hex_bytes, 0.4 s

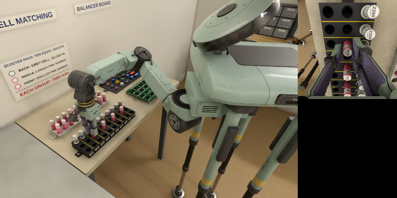R -221 599 563, 1 100 0, -84 1 55, 20. Base. Camera 668, 2 60 80, 100 -4 0

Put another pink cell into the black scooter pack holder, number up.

80080174E800800800BD2800800800
